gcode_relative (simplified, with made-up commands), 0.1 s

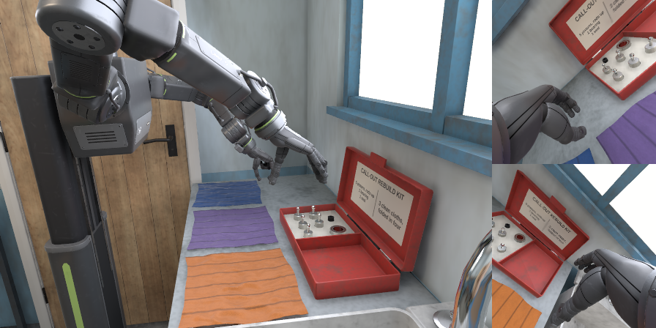R 478 -297 288, 1 0 -100, 100 0 1, 81, tips 13 -10 103, 18 89 104, 3 90 105, -11 90 102, -24 88 86. L 477 179 130, 1 0 -100, -100 0 -1, 24, tips 13 -21 104, 20 -58 105, 5 -58 105, -8 -34 55, -18 -33 49. Base. Camera 322 -924 514, 8 96 -28, 99 -10 -5

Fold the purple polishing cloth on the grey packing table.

T1 G91 G1 X-0.2 Y0.4 Z0.2
T2 G91 G1 X-0.1 Y0.4 Z-0.1
M100 (base) -8.5 0.8 -0.1
